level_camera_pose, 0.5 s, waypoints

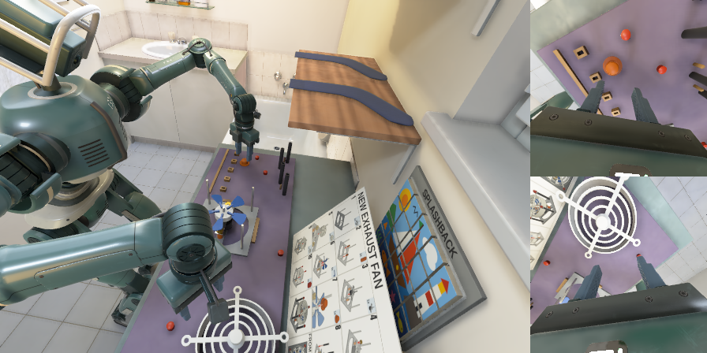R -83 493 203, -1 100 0, -69 0 -72, 63. L -40 593 789, 0 100 -1, 72 0 -70, 49. Base. Camera 675, 5 66 75, 100 -7 0
R479623301499600500431500428063 L490648447500600499572500430049 B500500500

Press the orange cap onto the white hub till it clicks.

L491653454500600500572500430049
